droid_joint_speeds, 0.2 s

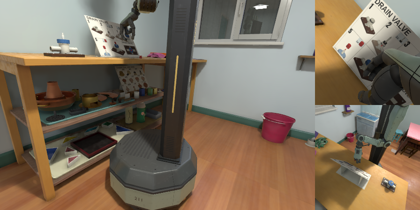R joints 65 -10 123 25 -99 -56, 293 -251 942, -16 1 -99, 99 -3 -16, 41, tips 19 26 149, 30 86 150, 8 86 150, -14 48 80. Torso joints 782. Base. Camera -214 868 836, 22 -92 -31, -97 -25 5

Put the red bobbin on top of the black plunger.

[0.75, 0.22, -0.39, 0.42, -0.09, -0.79, 0.65, 0.000, 0.000, 0.000, 0.000, 0.000, 0.000, 0.000, 0.000, 0.000, 0.000, 0.000, 0.000, 0.000, 0.000, 0.000, 0.00]
